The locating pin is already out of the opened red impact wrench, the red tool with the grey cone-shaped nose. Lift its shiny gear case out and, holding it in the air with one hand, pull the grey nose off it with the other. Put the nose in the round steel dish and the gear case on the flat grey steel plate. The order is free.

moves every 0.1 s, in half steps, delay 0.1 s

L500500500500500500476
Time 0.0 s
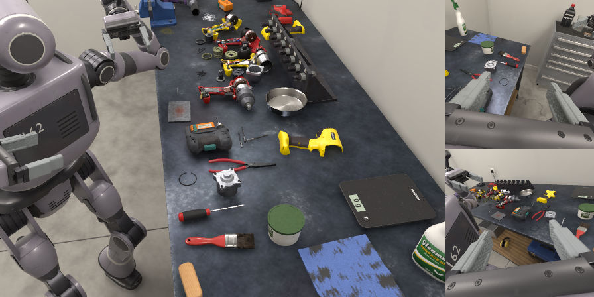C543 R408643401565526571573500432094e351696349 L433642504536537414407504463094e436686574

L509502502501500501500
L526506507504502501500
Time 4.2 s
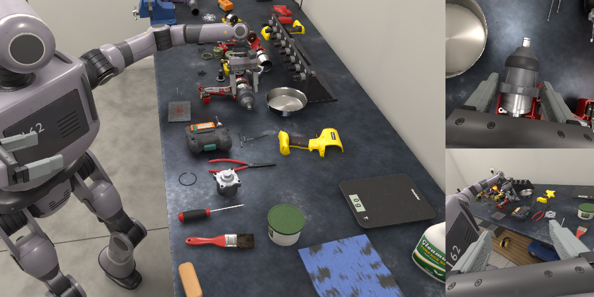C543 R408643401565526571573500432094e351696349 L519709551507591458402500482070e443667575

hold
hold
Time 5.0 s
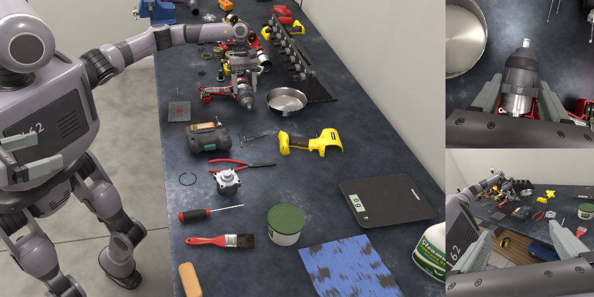C543 R408643401565526571573500432094e351696349 L519709550507591459402500482059e443666575

L503498476
R501500501 L504496477
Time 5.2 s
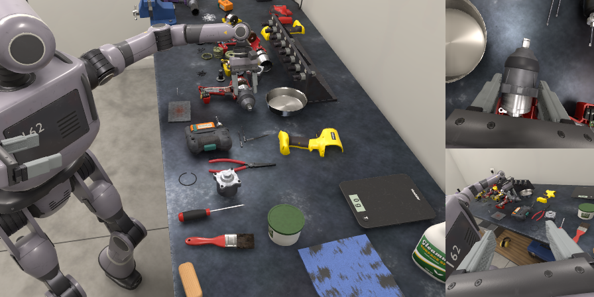C543 R408643401565526571573500432080e351696349 L519709548507591459402500482059e444666575

R506500505504502501500 L503494484
R513500512507504504500 L504488487
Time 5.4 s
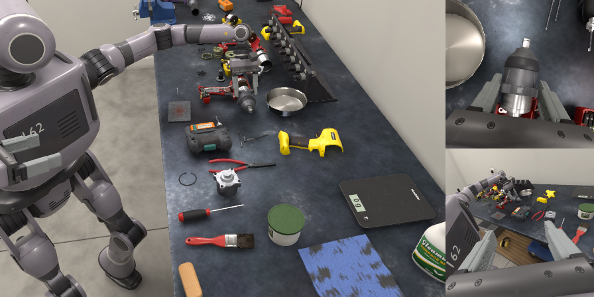C543 R408643401565526571573500432080e351696349 L520709546507591459402500482059e444665574

R522498520513506506500 L501472493
R531498528517508508500 L501452493
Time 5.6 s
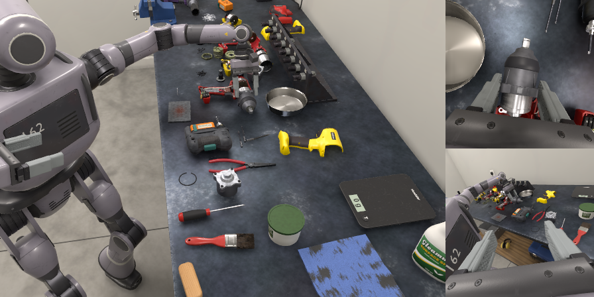C543 R409643402566525571572503431080e352696350 L520709545507591459402499482059e445665574

R536500532522510509500 L497430489497498497500
R539502535523510510500 L492414479494494497500
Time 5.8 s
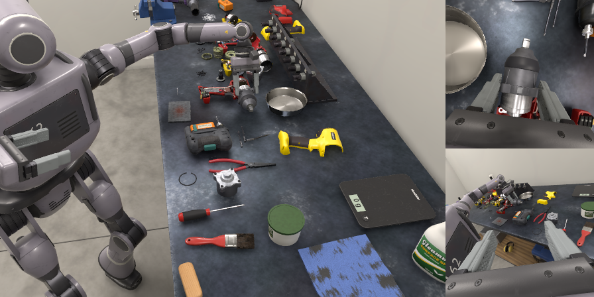C543 R413642405567523570570509430080e354696350 L520705544507591459402499482059e445664574

R542504535522512512500 L482418454490490499500
R543506533522512512500 L473434431487486499500
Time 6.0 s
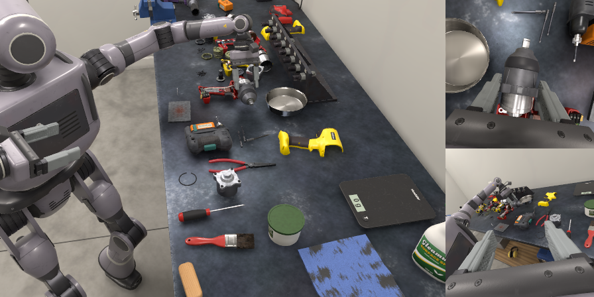C543 R417643409569520570567518428080e356697352 L519696542508590458402500480059e445664574

R541508532523512510500e527518527 L464456411484480499500
R543512533523510510500 L459470402480476498500
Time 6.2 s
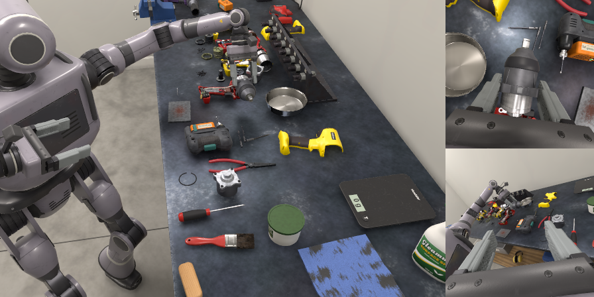C543 R422643413571518568563527427080e359698354 L517690535511589455403499475059e445665574

R543514533522510509500 L457476398479476500500
R544518532523512510500 L459478396479478500500e485516508
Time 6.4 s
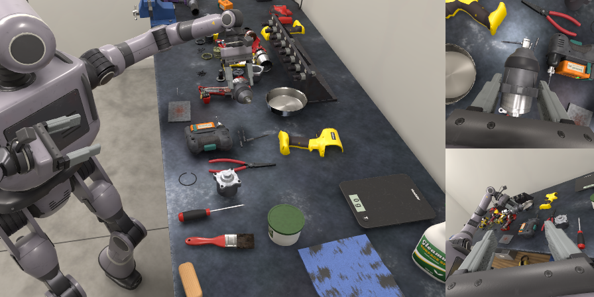C543 R427644416573515567559535427080e362700357 L513687525515586451406498467059e443668575

R544522532523512510500 L459478396479478500500
R547526531522512512500 L457478398479476500500
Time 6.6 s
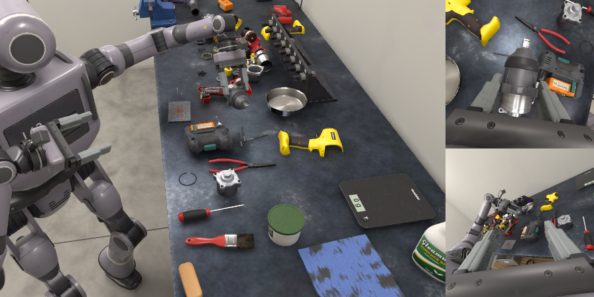C543 R432646420575512565554543428080e364703361 L509685514520582447409496459059e441670576

R548530530522512512500 L459476399479476500500
R550534528523512510500 L459478396479476500500
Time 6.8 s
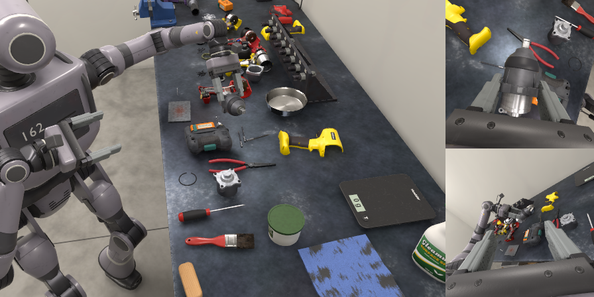C543 R437649423578510562549552430080e367706365 L505684503525579443413492452059e441671576

R550540528522510509500 L459476396479476500500
R550546528522510509500 L459476399480476498500
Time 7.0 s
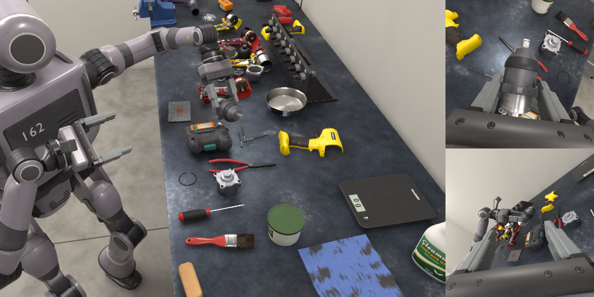C543 R442652427580508560544559433080e368709370 L501682492530575441418489444059e442669576

R550552526520510510500 L460476400479476497500
R548554521520510510500 L459478399479478497500
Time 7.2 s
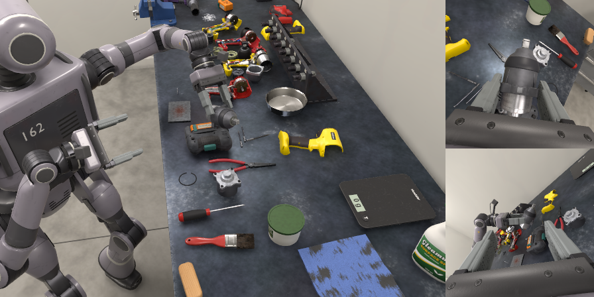C543 R447657430582506557540566436080e368713376 L497680482536571439423485438059e444665574

R546558517519510509500 L459478399479478500500
R545560516517508508500 L459476399479476500500e549408442
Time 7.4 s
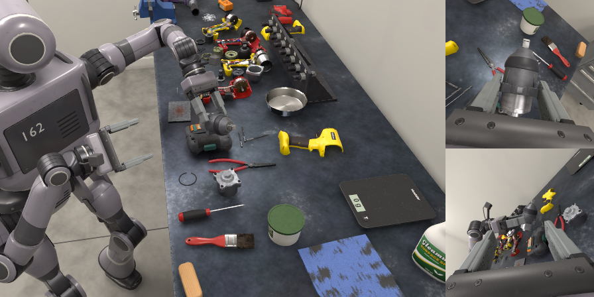C543 R453663432583506555535572440080e367717381 L493678471542566438429482433059e448659572

R540560515516508506500 L460476400480476498500e552406421
R536556514513508506500 L461478403480478498500
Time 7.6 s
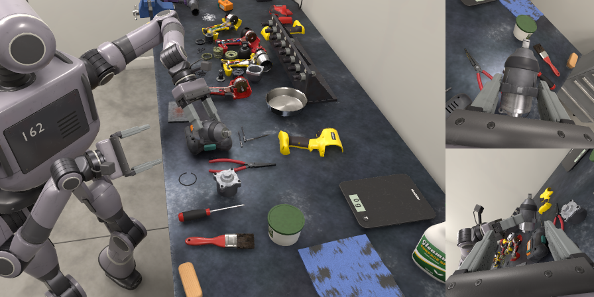C543 R458670434585505553531577444080e366720386 L489676460547562438435477427059e453649566

R526544507509506505500 L467482420483482498500
R517528505506502503500 L477484442486488498500
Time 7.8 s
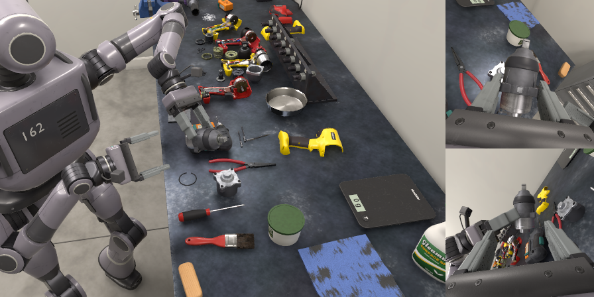C543 R462676436586504550527580447080e364723391 L485675450553558438442472424059e459639556

R507514504 L490486469491494498500
L498490490
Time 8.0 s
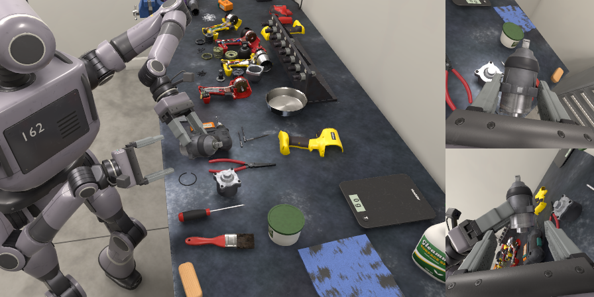C543 R464679436587504550526582448080e363724392 L482674443556555438445469422059e462633548

hold
R499500499
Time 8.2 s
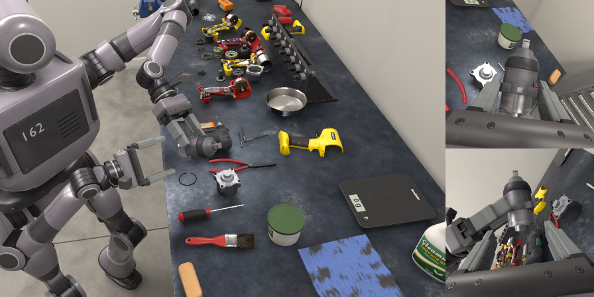C543 R464680437587504550526582449080e363724393 L482673442556555438446468422059e462632546

hold
L500494500497500497500
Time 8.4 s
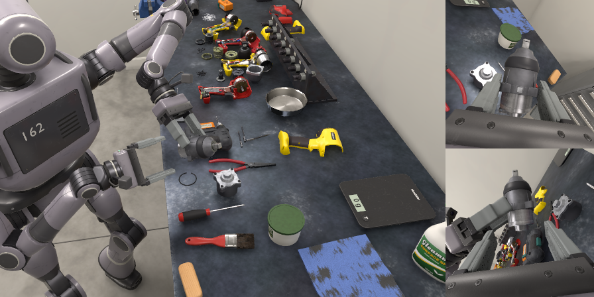C543 R464680437587504550526582449080e363724393 L482673442556555438446468422059e462632546

R504500504500502500500
R516502512500502503500
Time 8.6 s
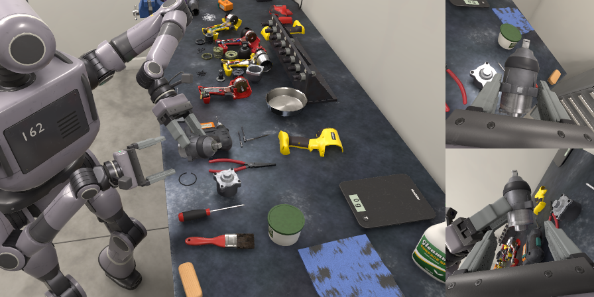C543 R464680436587504550526582449080e363724393 L482673442557554438446468422059e462632546

R528504520502502504500
R540506525502504504500
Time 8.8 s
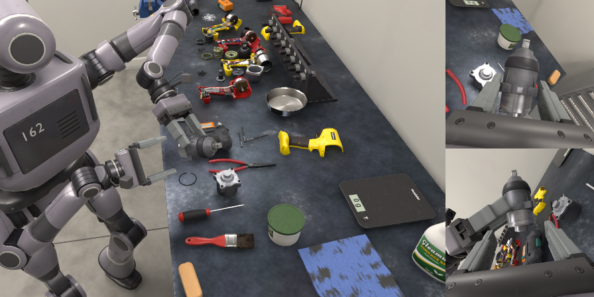C543 R466680437587505549525582448080e364724394 L482673442557554438446468422059e462632546

R542506525500504503500
R538504523500502503500
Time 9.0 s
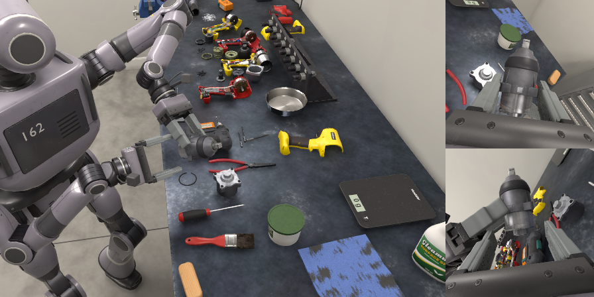C543 R470681440588506548523583449080e367723397 L482673442557554438446468422059e462632546

R531502517
R522502512e517488499
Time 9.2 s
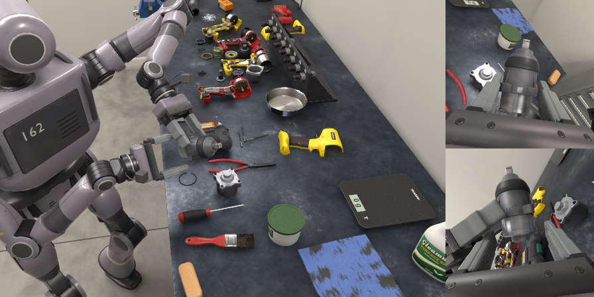C543 R474681443588507547521583449080e370722400 L482673442557554438446468422059e462632546

R512502508e511490491
R506500503
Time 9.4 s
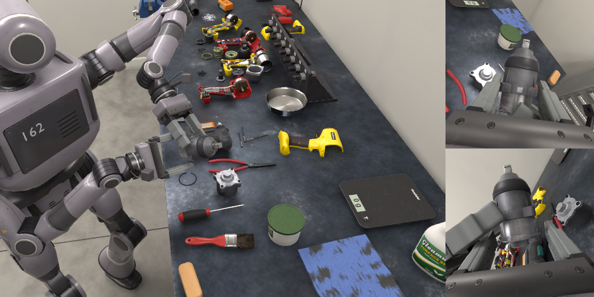C543 R477681444588507547521583449080e372720400 L482673442557554438446468422059e462632546

hold
hold
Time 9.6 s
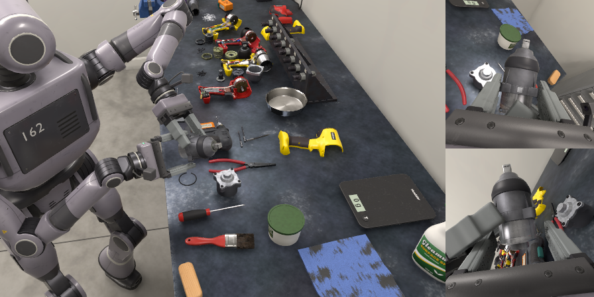C543 R477682445588507547521583449080e373720399 L482673442557554438446468423059e462632546

R497500500500500500460
hold
hold
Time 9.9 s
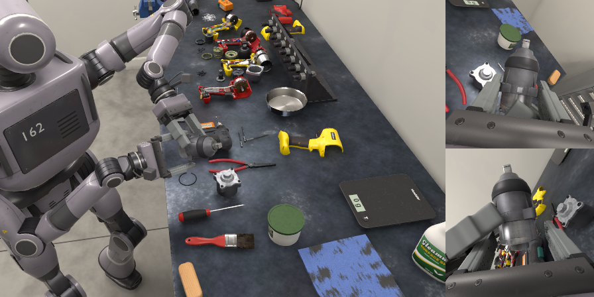C543 R477682445588507547521583449080e373720399 L482673442557554438446468422059e462632546

hold
hold
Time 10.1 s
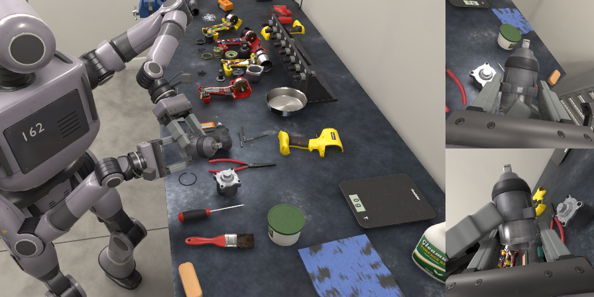C543 R477681445588506548522583449054e373720400 L482673442557554438446468422059e462632546

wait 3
L499496501499500499515
hold
